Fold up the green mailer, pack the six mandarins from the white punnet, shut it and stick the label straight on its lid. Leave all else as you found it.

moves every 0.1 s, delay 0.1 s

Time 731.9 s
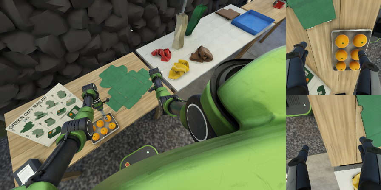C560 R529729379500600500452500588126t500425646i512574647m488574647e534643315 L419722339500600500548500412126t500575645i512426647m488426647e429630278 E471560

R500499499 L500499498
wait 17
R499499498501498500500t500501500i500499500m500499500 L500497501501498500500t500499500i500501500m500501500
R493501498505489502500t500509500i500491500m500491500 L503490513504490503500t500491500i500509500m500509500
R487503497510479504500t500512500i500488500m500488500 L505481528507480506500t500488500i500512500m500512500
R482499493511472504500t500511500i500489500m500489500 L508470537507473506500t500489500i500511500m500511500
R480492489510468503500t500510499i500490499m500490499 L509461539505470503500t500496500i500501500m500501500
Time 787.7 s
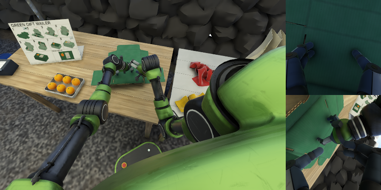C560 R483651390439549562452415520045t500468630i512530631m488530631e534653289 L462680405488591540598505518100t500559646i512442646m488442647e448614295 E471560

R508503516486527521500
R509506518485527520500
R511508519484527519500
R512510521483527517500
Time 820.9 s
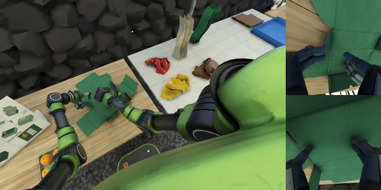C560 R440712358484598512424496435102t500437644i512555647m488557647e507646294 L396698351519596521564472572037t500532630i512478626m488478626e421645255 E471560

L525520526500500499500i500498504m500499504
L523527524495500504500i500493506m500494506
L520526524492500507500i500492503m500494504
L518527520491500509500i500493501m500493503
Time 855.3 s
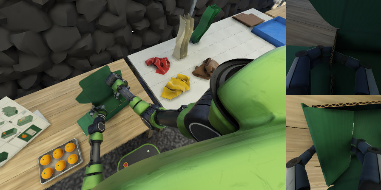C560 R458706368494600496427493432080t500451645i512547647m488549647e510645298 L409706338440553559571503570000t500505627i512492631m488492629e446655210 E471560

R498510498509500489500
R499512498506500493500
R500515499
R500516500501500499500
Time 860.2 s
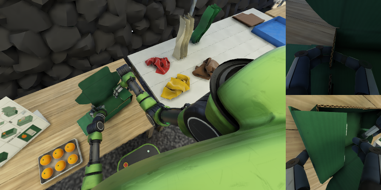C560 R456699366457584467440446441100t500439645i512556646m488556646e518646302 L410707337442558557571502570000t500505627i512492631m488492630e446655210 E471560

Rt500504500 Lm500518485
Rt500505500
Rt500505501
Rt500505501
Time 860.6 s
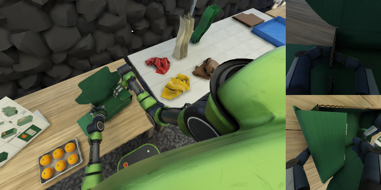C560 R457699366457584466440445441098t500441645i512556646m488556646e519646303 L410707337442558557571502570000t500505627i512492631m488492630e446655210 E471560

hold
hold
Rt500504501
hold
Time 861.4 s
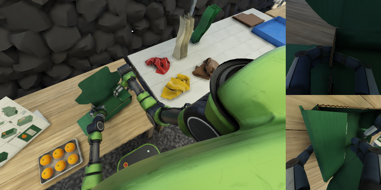C560 R457699366456583465441444442092t500442645i512551646m488551646e519646303 L410707337442558557571502570000t500505627i512492631m488492630e446655210 E471560

R502501501496499504500i500494500m500494500
R502501501i500494500m500494500
R501502501498500503500i500495498m500494498
R501503501i500495496m500494496
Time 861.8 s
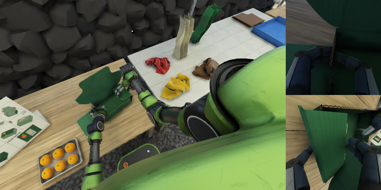C560 R457699366453580462444440443086t500442645i512545646m488545646e519646304 L410707337442558557571502570000t500505627i512492631m488491630e446655210 E471560

R501504500i500494493m500494493
R501504500i500495493m500496493 Li500512494m500519484
R501504500i500496493m500496493
R501504500i500495493m500496493
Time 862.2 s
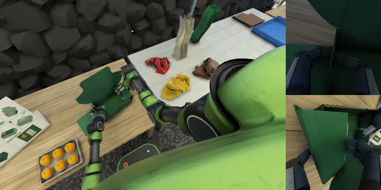C560 R458701367452579462444439444079t500442645i512538639m488538639e520645305 L410707337442558557571503570000t500505627i512492631m488491630e446655210 E471560

R501504500i500495493m500495493
R501504501i500499500m500497497
R501505501t500513501i500494501m500495501
R502505501t500527499i500486499m500488500
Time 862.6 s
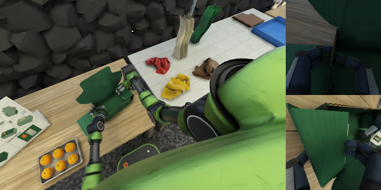C560 R458702367452579461444439444077t500442645i512537634m488535633e520645305 L410707337442558557571503570000t500505627i512492631m488491630e446655210 E471560

R502506501t500538496i500477495m500480497
R501507501t500535496i500476494m500478495
R501507500t500532496i500475493
R501508500i500474493
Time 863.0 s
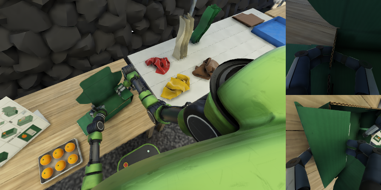C560 R458703368451578461445438444071t500450645i512539635m488537634e520645306 L410707338442558557572503570000t500505627i512492631m488491630e445655211 E471560

R501510501m500477495
R502511501t500532496i500476494m500478495
R502512502
R502513502t500525498i500478495m500480496
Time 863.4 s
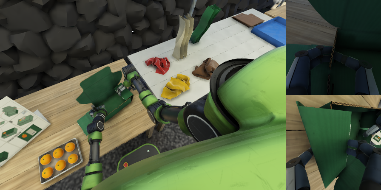C560 R458703369451578462445438444071t500452645i512541635m488539634e520645307 L409707338442558557572503570000t500505627i512492631m488491630e445655212 E471560

R502514502t500519499i500479496m500482497
R502515501t500513500i500481497m500483498
R502516501500500499500t500507500i500482498m500485499
R502517502t500502501i500484499m500486500
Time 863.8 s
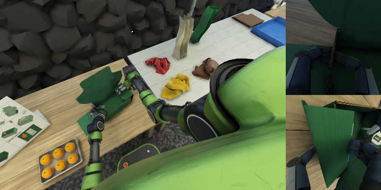C560 R459704370451578461445438444072t500455645i512546635m488543634e520645308 L409707339442558557572503570000t500505627i512493631m488491630e445655212 E471560

R502517502499500499500t500496501i500486500m500488501 Li500511495
R503518502t500494501i500485500m500488501
R503518502i500484500
R503519502
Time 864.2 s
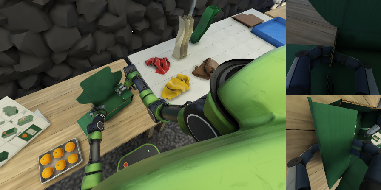C560 R459705371449576460447436445080t500453646i512551635m488548634e520644309 L409707339442558557572503570000t500505627i512493631m488491630e445655212 E471560

R503519501
R503520501
R503521501
R502520501m500481501
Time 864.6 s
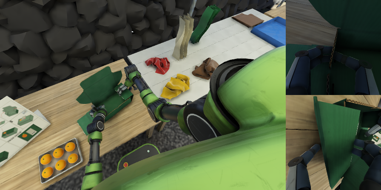C560 R460706372449576460447435445080t500456646i512554635m488552634e520644310 L409707339442558557572503570000t500505628i512493631m488491630e445655213 E471560

hold
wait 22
R501515499i500479501m500481502
R500511499i500485506m500487507
R500507499t500492499i500494510m500497511
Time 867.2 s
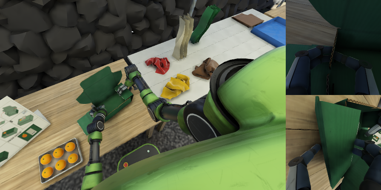C560 R460706372449576460447435445080t500457646i512555635m488552635e520644310 L409707339442558557572502570000t500505628i512493631m488491630e445655213 E471560

R499504498i500496510m500498511
R497501496t500493499i500492509m500495509
R496497496501500497500t500493499i500489506m500492506
R497495496t500494500i500487505m500490505
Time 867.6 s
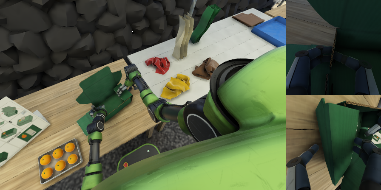C560 R460705370450577460446436445089t500451646i512557646m488556645e520644307 L410706337442558557571503570000t500505627i512492631m488491630e445655210 E471560

R498493496t500496500i500489503m500491503
R498492496t500499500i500493501m500496501
R498492496500500500500t500502500i500501498m500501498
R498492497499500501500i500504498
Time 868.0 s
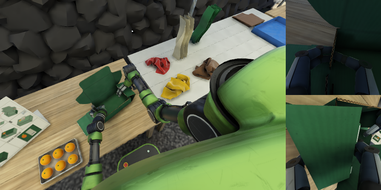C560 R459702369451578460445437445083t500446645i512545649m488547649e520645306 L410706337442558557571503570000t500505627i512492631m488492630e446655210 E471560

R498493496t500503500i500505498m500503498
R498492496499500502500t500503500
R498492496498500502500t500504500
R498492496498500502500
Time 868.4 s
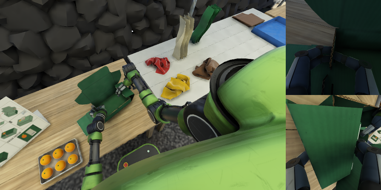C560 R459700368450577460446436445085t500447645i512549647m488549647e520645306 L410707337442558557571502570000t500505627i512492631m488492630e446655210 E471560

R498493496498500502500
R498495497t500504501
hold
hold
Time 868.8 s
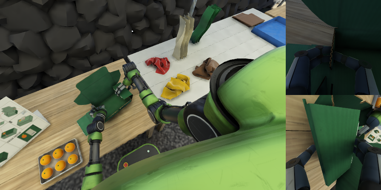C560 R458697367449575458447434447086t500447645i512550647m488550647e520645306 L410707337442558557571502570000t500505627i512491631m488492629e446655210 E471560

Rt500506501
Ri500497500m500497500
Rt500506500i500496500m500496500
R499502498t500502500i500499500m500499500
R498504498t500499500i500502500m500502500
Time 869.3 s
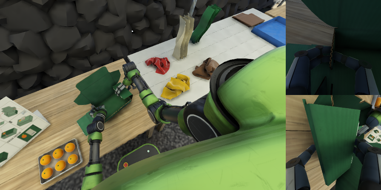C560 R458697367449575458447434447085t500447645i512549647m488548647e520645306 L410707337442558557571502570000t500505627i512491631m488492629e446655210 E471560

R498506498t500498500i500504500m500504500
R498506498t500497500i500505500m500506500
Rt500497500i500506500m500506500
R498502498t500489500i500513500m500513500
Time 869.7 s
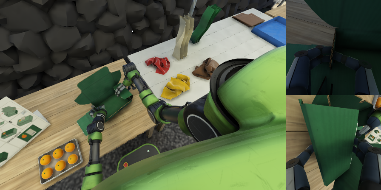C560 R458699367449575458447434447092t500443645i512552647m488552647e520645306 L410707337442558557571502570000t500505627i512492631m488492630e446655210 E471560

R498500498t500488500
R499499498t500490500
R500498498t500496500
R500497498t500500501
